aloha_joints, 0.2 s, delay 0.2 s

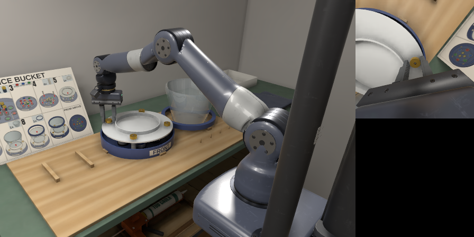R joints -8 67 38 0 76 -129, 693 95 98, -1 1 -100, 68 73 0, 31. Torso joints 549. Base. Camera -206 607 583, 64 -64 -42, -69 -72 4
[-0.146, 1.163, 0.662, 0.007, 1.322, -2.247, 0.28, 0.549, 0.000, 0.000, 0.000]

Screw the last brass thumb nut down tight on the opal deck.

[-0.148, 1.168, 0.652, 0.001, 1.332, -2.918, 0.00, 0.549, 0.000, 0.000, 0.000]
